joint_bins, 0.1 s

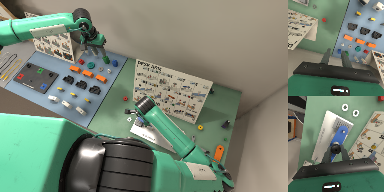R joints -2 40 -37 125 -151 95 -57, 331 -231 124, 0 0 -100, 96 27 0, 30. L joints 85 21 -97 86 -95 81 -125, 622 48 321, 0 0 -100, 19 98 0, 37. Torso joints 871. Base. Camera 89 -326 968, 41 15 -90, 11 -99 -11

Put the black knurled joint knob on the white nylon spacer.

128 128 128 127 128 127 128 46 128 128 128 128 128 128 128 85 128 128 128 128
